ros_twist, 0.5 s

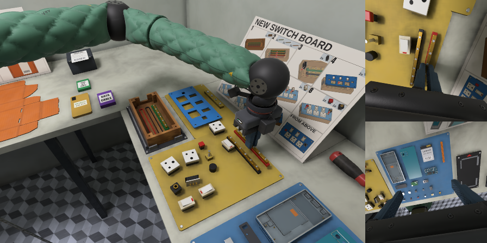R 704 -315 233, 0 0 -100, 0 -100 0, 110. L 783 44 37, 0 0 -100, 100 -1 0, 6. Base. Camera 459 -243 489, 28 69 -67, 90 -42 -6

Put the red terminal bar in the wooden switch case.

right_twist: {linear: {x: -0.001, y: 0.001, z: 0.001}, angular: {x: 0.00, y: 0.00, z: 0.00}}
right_gripper: {position: 0.110}
left_twist: {linear: {x: -0.127, y: 0.145, z: 0.083}, angular: {x: 0.00, y: 0.00, z: 0.00}}
left_gripper: {position: 0.000}
cmd_vel: {linear: {x: 0.000, y: 0.000}, angular: {z: 0.000}}
